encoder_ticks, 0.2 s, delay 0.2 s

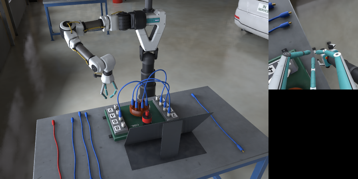R joints 97 81 -119 113 -94 80 81, 311 -383 87, -20 -4 -98, -65 76 11, 23, tips 0 -18 199, 15 9 199, -16 9 199. Torso joints 437. Base. Camera 1564 -491 935, -82 19 -54, 23 97 -1
3147,2975,698,3336,979,2958,2967,23,0,-18,199,15,9,199,-16,9,199,437,0,0,2048

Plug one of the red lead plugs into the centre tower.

3148,2973,698,3338,979,2959,2972,24,0,-19,199,16,9,199,-16,9,199,437,9,-114,2051
